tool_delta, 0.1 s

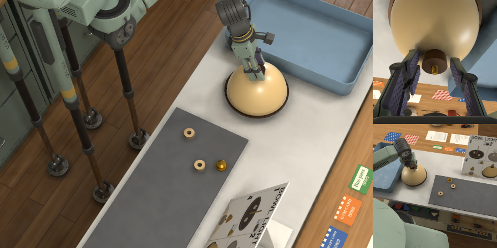R 157 1487 1085, 34 94 -9, 26 0 97, 48. Camera 2452, -3 86 52, 100 4 0

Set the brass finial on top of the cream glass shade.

R500500495500500500508
